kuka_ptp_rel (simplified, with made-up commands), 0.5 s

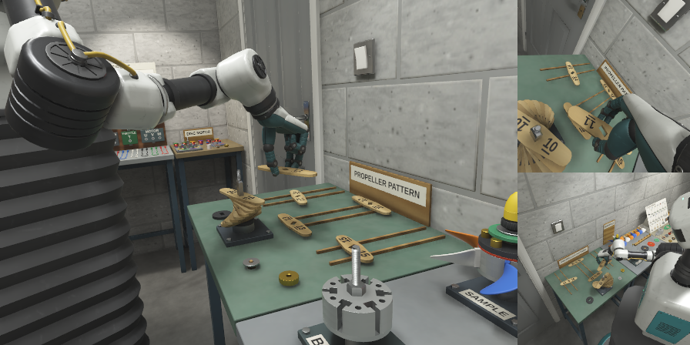R joints -18 49 123 29 -61 29, 386 -370 163, 1 0 -100, 100 -1 1, 32, tips 15 22 124, 24 68 126, 6 69 125, -10 42 56, -22 41 51. Torso joints 460. Base. Camera -137 -869 322, 65 72 -22, 73 -68 -7

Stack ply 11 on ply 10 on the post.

PTP_REL {A1 0.38, A2 -23.88, A3 12.25, A4 -13.23, A5 -16.82, A6 -12.91}
GRIP(17.2)
